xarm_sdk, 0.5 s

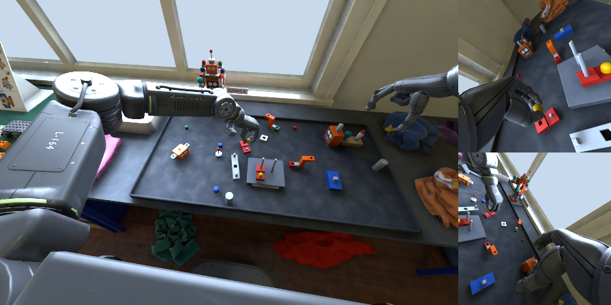R 497 -318 281, 0 0 -100, 87 50 0, 69, tips 13 -1 105, 20 80 105, 6 80 105, -8 34 55, -18 33 50. L 564 -3 74, 0 0 -100, -43 90 0, 8, tips 12 -29 104, 20 -49 106, 5 -49 105, -8 -35 47, -18 -35 43. Base. Camera 128 9 551, 61 9 -79, 14 -99 0
right.set_servo_cartesian([497.4, -318.5, 281.1, 180.0, -0.2, 120.1])
right.set_gripper_position(724)
right.move_thumb(12.8, -1.3, 104.5)
right.move_index(19.9, 79.7, 105.2)
right.move_middle(5.5, 80.1, 104.9)
right.move_ring(-8.1, 33.9, 55.3)
right.move_little(-17.9, 33.0, 50.3)
left.set_servo_cartesian([563.6, -2.8, 73.6, 179.9, 0.3, -154.6])
left.set_gripper_position(84)
left.move_thumb(12.1, -28.6, 104.0)
left.move_index(20.2, -49.2, 105.5)
left.move_middle(4.6, -49.3, 104.6)
left.move_ring(-8.0, -35.2, 47.2)
left.move_little(-18.3, -35.1, 43.1)
base.move(0.0, 0.0, 0.0)

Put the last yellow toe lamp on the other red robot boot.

right.set_servo_cartesian([497.5, -318.1, 281.2, 179.9, -0.1, 120.1])
right.move_thumb(12.8, -1.2, 104.6)
right.move_index(20.1, 80.0, 105.2)
right.move_middle(5.5, 80.3, 104.9)
right.move_ring(-8.0, 33.7, 55.9)
right.move_little(-17.6, 32.2, 49.9)
left.set_servo_cartesian([563.2, 2.0, 44.3, 180.0, 0.4, -154.6])
left.set_gripper_position(0)
left.move_thumb(13.7, -41.3, 99.7)
left.move_index(18.5, -41.1, 102.5)
left.move_middle(4.6, -43.9, 102.0)
left.move_ring(-8.1, -34.5, 47.9)
left.move_little(-18.0, -35.2, 43.2)
